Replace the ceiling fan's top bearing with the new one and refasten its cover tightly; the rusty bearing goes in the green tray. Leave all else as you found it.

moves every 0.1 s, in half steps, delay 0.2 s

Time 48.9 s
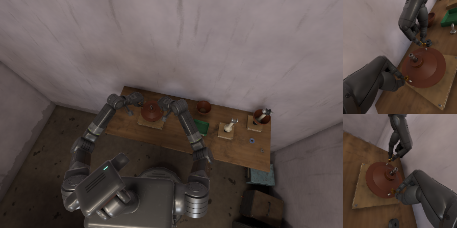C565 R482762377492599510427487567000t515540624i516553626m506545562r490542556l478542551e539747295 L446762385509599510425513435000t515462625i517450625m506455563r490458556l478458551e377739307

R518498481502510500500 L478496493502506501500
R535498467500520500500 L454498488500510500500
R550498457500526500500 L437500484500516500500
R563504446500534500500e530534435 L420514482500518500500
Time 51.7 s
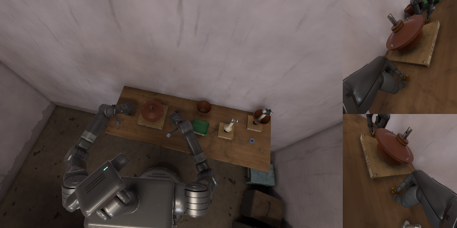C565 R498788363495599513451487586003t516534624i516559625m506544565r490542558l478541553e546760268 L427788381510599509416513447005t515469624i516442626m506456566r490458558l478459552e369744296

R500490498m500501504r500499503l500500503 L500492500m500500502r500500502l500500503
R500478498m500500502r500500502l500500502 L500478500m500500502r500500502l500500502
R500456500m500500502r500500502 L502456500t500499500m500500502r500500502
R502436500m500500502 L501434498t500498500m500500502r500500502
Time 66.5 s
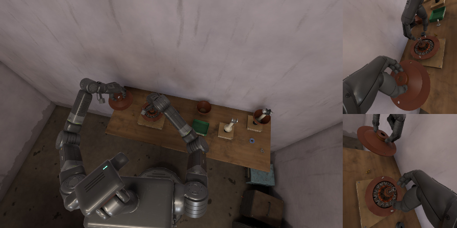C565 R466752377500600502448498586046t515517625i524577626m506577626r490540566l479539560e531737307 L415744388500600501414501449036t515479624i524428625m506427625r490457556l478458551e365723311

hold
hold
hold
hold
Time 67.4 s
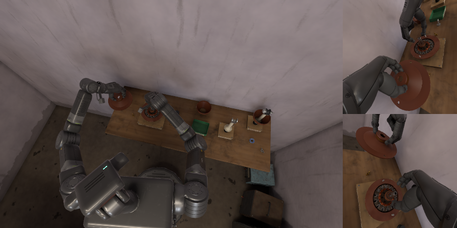C565 R464752378500600500449500586046t515517625i524577626m506577626r490540566l479539560e529736309 L415744388500600500414500448036t515479624i524428625m506427625r490457556l478458551e365723311

R501526498t500507499i500495499m500496499l500500499
R501546498t500502500i500498500m500498500
R501556498
R501556498
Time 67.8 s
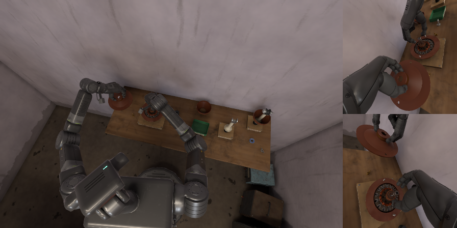C565 R464755378500600500449500586039t515520624i524574625m506575625r490540566l479539560e529737308 L415744388500600500414500448036t515479624i524428625m506427625r490457556l478458551e365723311

R503544497t500502500i500496500m500497500
R503530497t500505500i500493500m500494500
R503522497i500493500m500494500
R501512498t500505500m500494500
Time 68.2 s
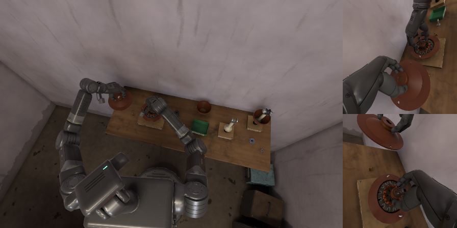C565 R464765378500600500449500586038t515520625i524572626m506573626r490540566l479539559e529741305 L415744388500600500414500448036t515479624i524428625m506427625r490457556l478458551e365723311

Rt500504500i500499500m500494500
Rt500504499i500495499m500497499
Rt501514496i499490497m500493497r500501498l500500498
Rt501520494i498487496m500490495r500500497
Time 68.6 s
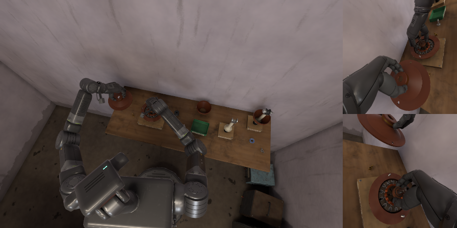C565 R464768378500600501449500586030t515524625i524569626m506568626r490540566l479539559e529742304 L415744388500600500414500448036t515479624i524428625m506427625r490457556l478458551e365723311

R501498498r500500497l501500497
Rr500500497
Rr500500497l501501498
Rt502519495r500500497l500501498
hold
Rr500501497l500500498
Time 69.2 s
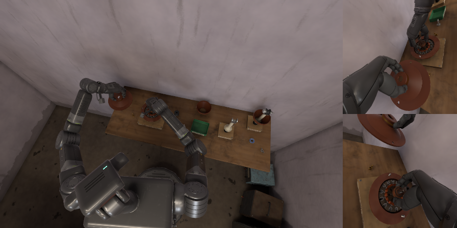C565 R464768378500600500449500586027t515525624i524567625m506567625r490540561l479540555e529742304 L415744388500600500414500448036t515479624i524428625m506427625r490457556l478458551e365723311

hold
Rl500501498
Rm500491497r499501498
R501494498
R501490498
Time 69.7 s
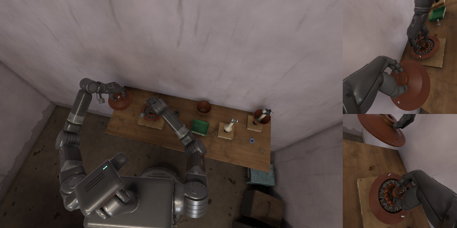C565 R464768378500600500449500586027t515525624i524567625m506567625r490541557l479541552e529742304 L415744388500600500414500448036t515479624i524428625m506427625r490457556l478458551e365723311

R501486498r500502499l500500499
R501482498t503522493i498487496m499490496
R501480498t503524492i498486496m499488495
R501478498t503527491i498485496m499487495
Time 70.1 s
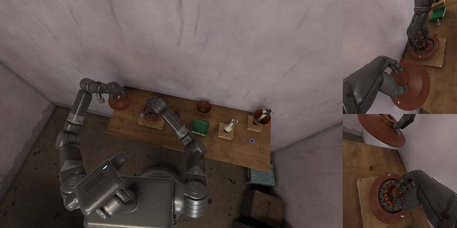C565 R464767378501600500449500586027t515525624i524567625m507567625r490543556l478541551e529742304 L415744388500600500414500448036t515479624i524428625m506427625r490457556l478458551e365723311

R501478498
R501478498i497484495
R501480498
R501468498 Lm500517493
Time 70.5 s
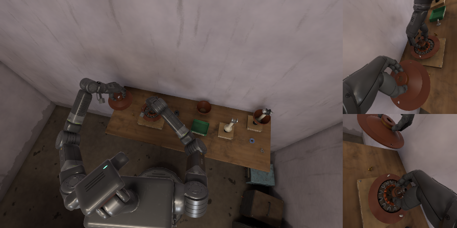C565 R464765378500600500449500586026t515526624i525567626m505567625r490543556l478541551e529741304 L415744388500600500414500448036t515479624i524428625m506427625r490457556l478458551e365723311

R501458498
R501444498
R503440497
R503440497
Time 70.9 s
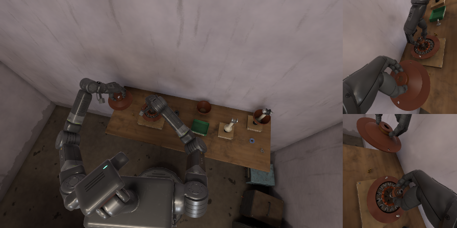C565 R464760378500600501449499586026t515526624i524567626m505566625r490543556l478541551e529740306 L415744388500600500414500448036t515479624i524429625m506427625r490457556l478458551e365723311

R501446498
R501464498
R501482498
hold
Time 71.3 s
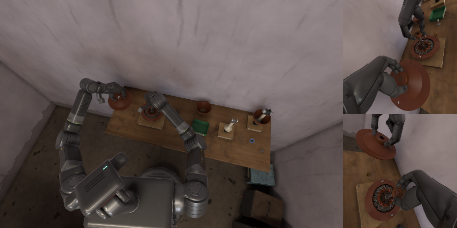C565 R464749378500600501449499586026t515526624i524567626m505566625r490543556l478541551e529736309 L415744388500600500414500448036t515479624i524429625m506427625r490457556l478458551e365723311

hold
R515498494502498501500 Lt503469490i497515496m500516493
R530498489t502525492i498486496m501489496e539504491 Lt503471492i497514497m500515495
R557498480507498504500t501524492m501490496e564512477 Lt502473493i498513497m500514495
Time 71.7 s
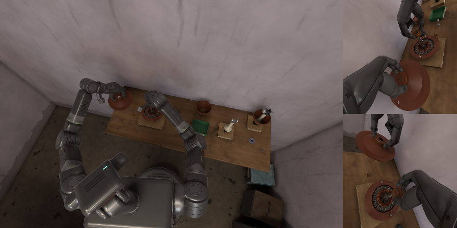C565 R464748378500600501449500586026t515526624i524567626m505566625r490543556l478541551e528735310 L415744388500600500414500448036t515479624i524429625m506427625r490457556l478458551e365723311

R580498473510496508500e583520462 Lt502474493m501513495
R603498467512494509500t501523493i498487496m500490496e597528440 Lt501475493i498513497
R615498465515494511500t502522493e602526428 Li498512497
R618498462515494511500m500490496e604520418 Lt501476494m500512496
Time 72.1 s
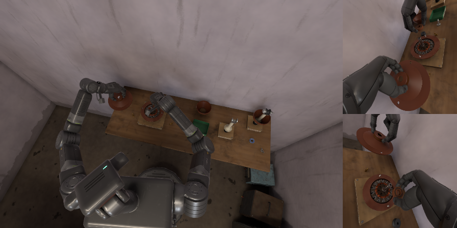C565 R475748375497600506447493585026t515526624i524567626m506567625r490543556l478541551e539737306 L415744388500600500414501449037t516480624i523428625m507427625r490457556l478458551e365723311

R620500461515494511500e604514410
R618498462515494511500e599504407
R620500461515496511500e595494399 Li498511498
R618498462515496511500 Lt502476494
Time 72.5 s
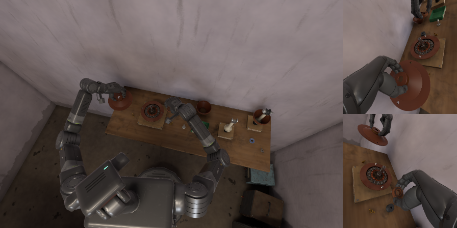C565 R497748369489598515445481581026t515526624i524567626m506567625r490543556l478541551e558741291 L415744388500600500414500448037t515480625i523428625m507427625r490457556l478458551e365723311

R618500462515494511500
R620502461515494511500
R618508462515494511500
R609522466514494509500
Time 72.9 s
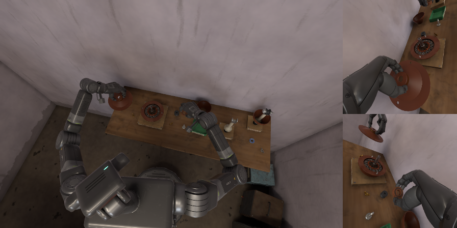C565 R516748363482596524444471577026t515526624i524567626m506567625r490543556l478541551e575739271 L415744388500600501414500448037t515480624i523428625m507427625r490457556l478458551e365723311

R595542469512496509500
R573562477510496506500
R551574482505498505500
R526580490
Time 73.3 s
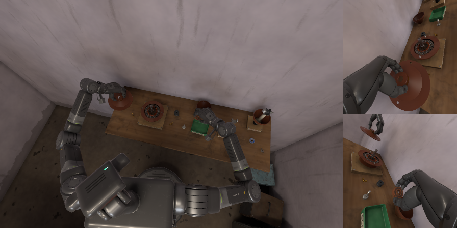C565 R539754356474591533444458572026t515526624i524567626m506567625r490543556l478541551e585733253 L415744388500600500414500448037t515480624i523428625m507427625r490457556l478458551e365723311

R513578493
R503564497502498500500t503522493
R500544498
R498522499
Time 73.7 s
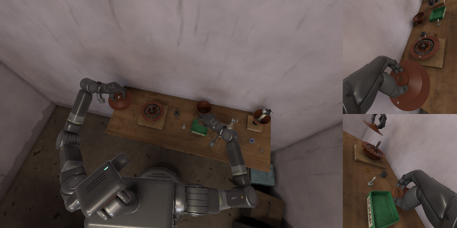C565 R544769355473590534444456570026t515526624i524567626m506567625r490543556l478541551e582738246 L415744388500600500414500448037t515480624i523428625m507427625r490457556l478458551e365723311

hold
hold
hold
hold
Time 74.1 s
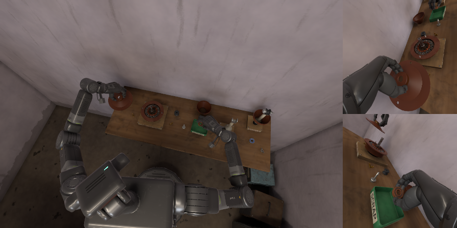C565 R544773355472590534443456570026t515525624i524567626m506567625r490543556l478541551e580741246 L415744388500600500414500448037t515480624i523428625m507427625r490457556l478458551e365723311

hold
L497496497
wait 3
R497506497
R497518497
R495534495
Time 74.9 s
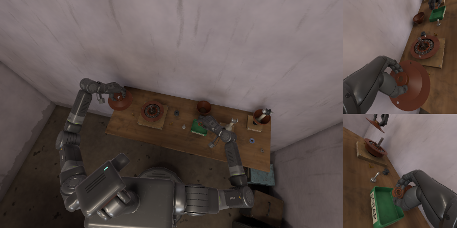C565 R544773355473590534443456570026t515525624i524567626m506567625r490543556l478541551e580741246 L415744388500600500414500448037t515480624i523428625m507427625r490457556l478458551e365723311

R497542497
R497540497
R498532499
R500520498
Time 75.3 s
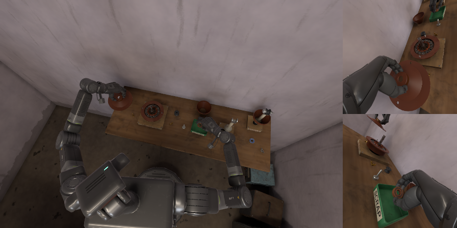C565 R544779354472590534443456570026t515525624i524567626m506567625r490543556l478541551e578743246 L415744388500600500414500448037t515480624i523428625m507427625r490457556l478458551e365723311

R500514498
hold
hold
hold
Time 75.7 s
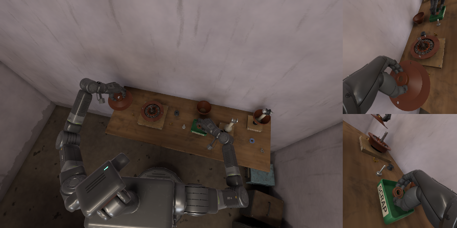C565 R544784354472590534443456570026t515525624i524567626m506567625r490543556l478541551e575745246 L415744388500600500414500448037t515480624i523428625m507427625r490457556l478458551e365723311

R500492498
hold
hold
hold
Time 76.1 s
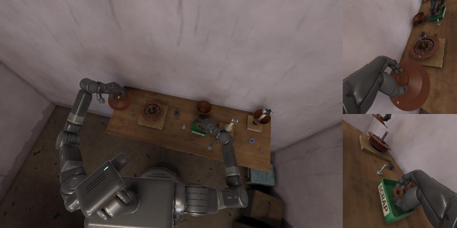C565 R544784354472590534443456570026t515525624i524567626m506567625r490543556l478541551e575746246 L415744388500600500414500448037t515480624i523428625m507427625r490457556l478458551e365723311

Rt503522493m500491497
R500502498t502515496i498491498m500494498
Rt500503500i500498500m500499500
Rt500499500i500501500m500501500
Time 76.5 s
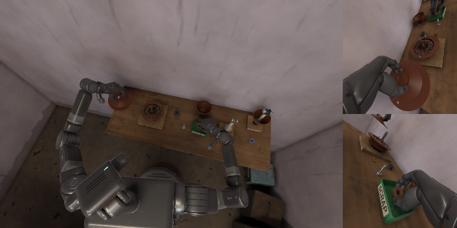C565 R544784354473590534443456570026t516525624i524567626m506567625r490543556l478541551e575745246 L415744388500600500414500448037t515480624i523428625m507427625r490457556l478458551e365723311

R500498498t500499500i500501500m500501500 Lt503477494i500511497m499512496
Rt500499500i500502500m500502500
Rt500498500i500502500m500503500
Rt500495500i500506500m500506500r500499502l500499501
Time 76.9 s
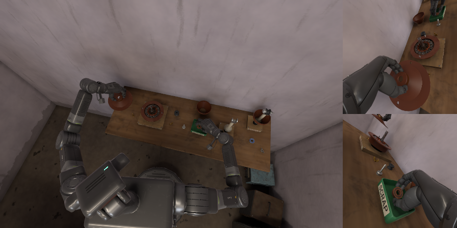C565 R544785354473590534443456570031t515523625i524569626m506568625r490543556l478541551e575746246 L415744388500600500414500448037t516480624i524428625m507427625r490457556l478458551e365723311

Rt500496500r500496504l501497503
Rt500498500r500499505l501498505
Rr500499503
R500496498r500501504
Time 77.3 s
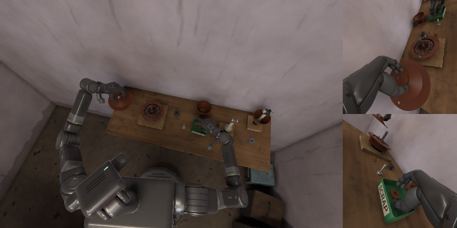C565 R544785354472590534443456570041t515519625i524574626m506574626r490541559l478539553e575746246 L415744388500600500414500448037t516480624i524429625m506427625r490457556l478458551e365723311

R500492498i499499499l500500502
R500484498r500501503
R500472498r500500502l500500502
R500464498t500497500i500504500m500503500
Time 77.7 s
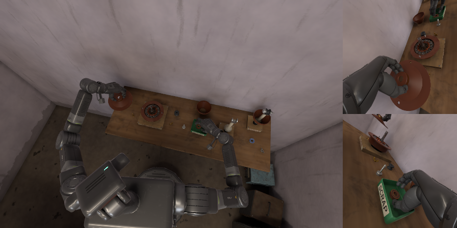C565 R544784354473590534443456570041t515519625i524574625m506575626r490541563l478539557e575745246 L415744388500600500414500448037t516480624i524429625m506427625r490457556l478458551e365723311

R498460499t500495500i500506500m500505500r500499501l501500502
R503458493498502500500t500496500r500499501
R516448482498504499500i500502500r500499501
R534446463493506497500
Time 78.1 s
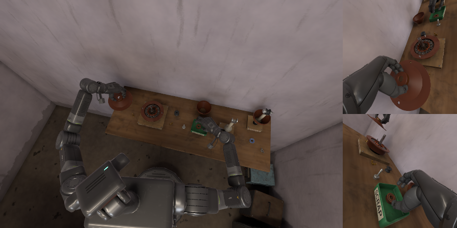C565 R544778354473590534443456570048t515515625i524578625m506578626r490541565l479539559e577743246 L415744388500600500414500448037t516480624i524429625m506427625r490457556l478458551e365723311

R560460443491510496500
R577480424486514495500
R587494416486516493500
R589496415486516491500
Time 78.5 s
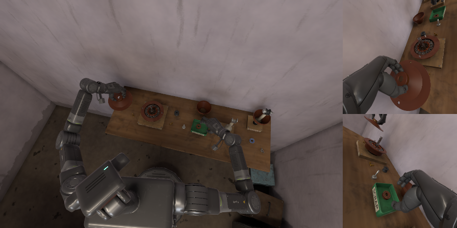C565 R552770347476592531446460575050t515514625i524579625m506580626r490540566l479539559e584736240 L415744388500600500414500449037t516480624i524429625m506427625r490457556l478458551e365723311

R587498418486514493500
R587498418484514493500
R590498419484516493500
R593498424484516492500
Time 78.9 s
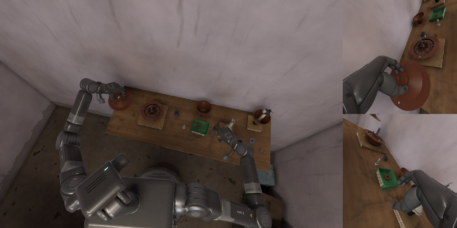C565 R569769331483595525453470583050t515514625i524579625m506580626r490540566l479539560e588726225 L415744388500600501414500448037t516480624i524429625m506427625r490457556l478458551e365723311

R602500437484518492500
R609500458484518492500e507476488 Lt501477494m500511496
R617500483484518492500e523470517
R617498509484516492500e533464544
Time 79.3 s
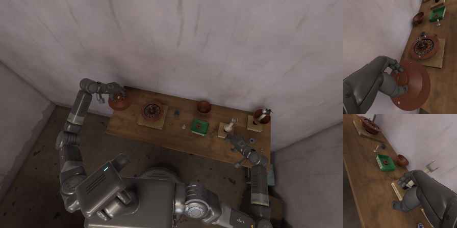C565 R587769318490598517461481590050t515514625i524579625m506580626r490540566l479539560e586722215 L415744388500600501414500448037t516480624i524429625m506427625r490457556l478458551e365723311

R615498532486514493500e540460566
R606498547488512493500
R596500549488512493500
R585500548490510494500
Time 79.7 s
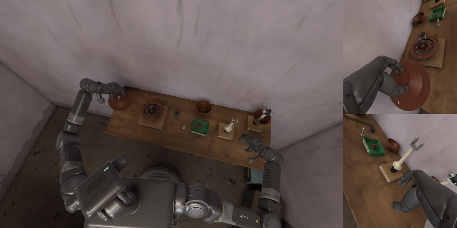C565 R609770319495600508470491595050t515514625i524579625m506580626r490540566l479539560e591716221 L415744388500600501414500448037t516480624i524429625m507427625r490457556l478458551e365723311

R575514538493510496500
R563536530495508495500
R540548521
R517546512497502497500
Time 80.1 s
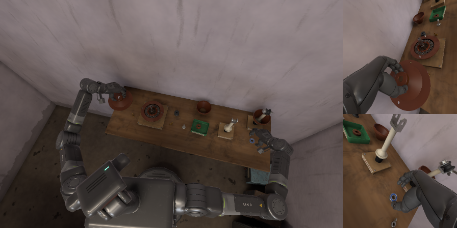C565 R626772328498600501476498597050t515514625i524579625m506580626r490540566l479539560e597709237 L415744388500600501414500448037t516480624i524429625m507427625r490457556l478458551e365723311

R503528503
hold
R498500499502500500500
hold
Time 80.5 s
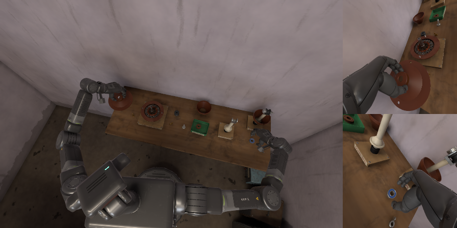C565 R630779330500600499478501597050t515514625i524579625m506580626r490540566l479539560e596714245 L415744388500600501414500448037t516480624i524429625m507427625r490457556l478458551e365723311

hold
R496506501t500503500i500497500m500497500
R496516501t500505499i500498500m500497499
R496526501t500502500m500498500 L498496499
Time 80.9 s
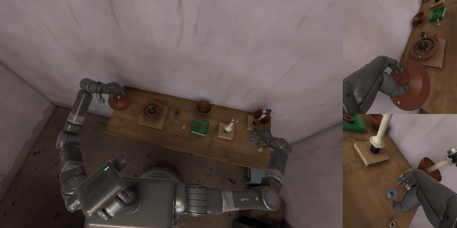C565 R630780330500600500478500597050t515514625i524579625m506580626r490540566l479539560e595715245 L415744388500600501414500448037t516480624i524429625m507427625r490457556l478458551e365723311

R496528501t500504500i500498500m500498500
R496526499t500510499i500495500m500495499r500500498l500501498
R498522499t500501500i500498500m500498500r500500501l500501500
R498516499t500503500i500496500m500496500r500500501l500500501
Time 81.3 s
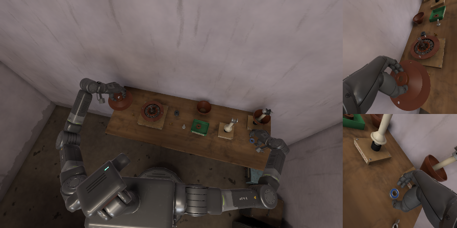C565 R629785330500600500478500597042t515519624i523576625m506576625r490540566l479539559e594718247 L415744388500600500414500448037t516480624i524429625m507427625r490457556l478458551e365723311

R498516499t500502500i500496500m500496500
Rt500503500i500496500m500495500
Rt500503500i500496500m500496500
Rt500498500i500496500m500501500
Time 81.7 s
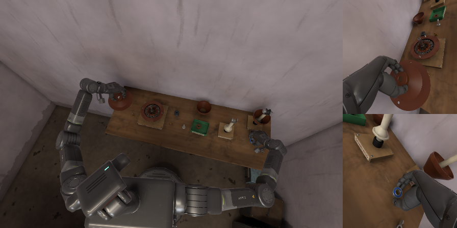C565 R629789330500600500478500597032t515524624i524571625m506571625r490540566l479539560e593720248 L415744388500600501414500448037t516480624i524429625m507427625r490457556l478458551e365723311

Rt500502500i500499500m500499500
Rt500509498i500497499m500496499r500500498l500500498
Rt501516497i499494499m500493498r500500497
Rt501517496m500493498r500500497l501500497
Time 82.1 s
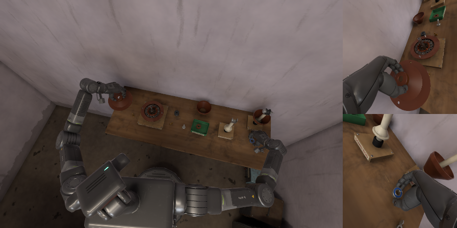C565 R629789330500600500478500597031t515523624i524569625m506570625r490540566l479539560e593721248 L415744388500600501414500448037t516480624i524429625m507427625r490457556l478458551e365723311

Rt501517496i499492498m500492497r500500497
Ri499491498m500491497r500500497l501501497
Rr500500497
Rt502516496r500500497l500500498
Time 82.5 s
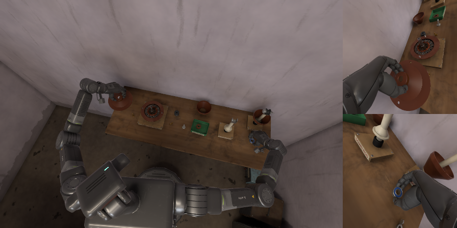C565 R629789330500600500478500597028t515526624i524569625m506569625r490540562l479539556e593721248 L415744388500600501414500448037t516480624i524429625m507427625r490457556l478458551e365723311

Rr500500497l500500498
hold
Rr500501498l500501498
Re492514502
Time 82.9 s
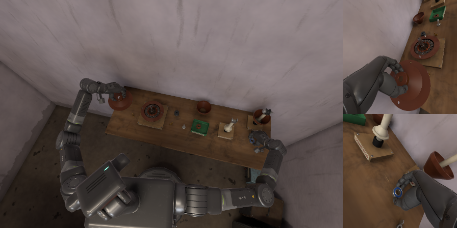C565 R629789330500600500478500597027t515526624i524568625m506568625r491540558l479540553e593721248 L415744388500600501414500448037t516480624i524429625m507427625r490457556l478458551e365723311

Re486526503
Rr499501499l500501499e482534504
Re483532506
R498490499e486524503
R498476499m500492498r500502499e495508497
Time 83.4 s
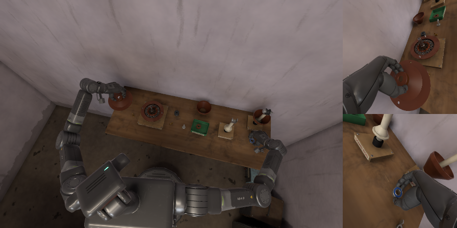C565 R629789330500600500478500597027t515526624i524568625m506568625r490541557l479541552e591724249 L415744388500600501414500448037t516480624i524429625m507427625r490457556l478458551e365723311

R500448498
R500420498
R498394499
R498382499
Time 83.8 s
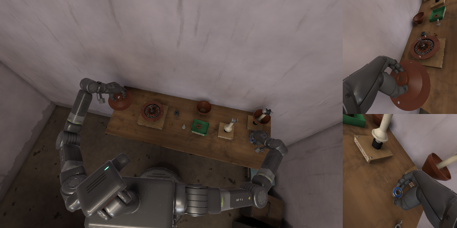C565 R629785330500600500478500597028t515526624i524568625m506568625r490543556l478542551e590726248 L415744388500600500414500448037t516480624i524429625m507427625r490457556l478458551e365723311

R498374499
R497376497
R475390490
R448410479500498500500
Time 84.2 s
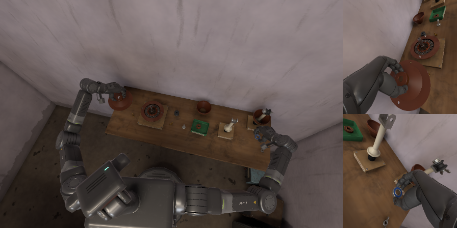C565 R629765330500600500478500597028t515526624i524568625m506568625r490543556l478542551e594718244 L415744388500600500414500448037t516480624i524429625m507427625r490457556l478458551e365723311

R414446467500496500500
R396474459500494500500
R387492455
R387496455498496500500
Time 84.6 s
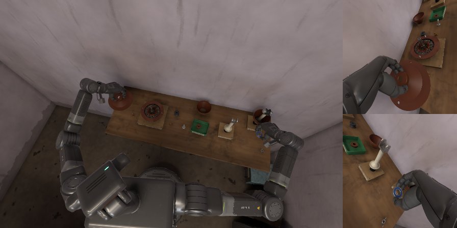C565 R621748328501600501476500597028t515526624i524568625m506568625r490543556l478542551e595714237 L415744388500600500414500448037t516480624i524429625m507427625r490457556l478458551e365723311

R385498455499494502500
R383498456500494502500
R381500456500494502500
R381498456500494500500
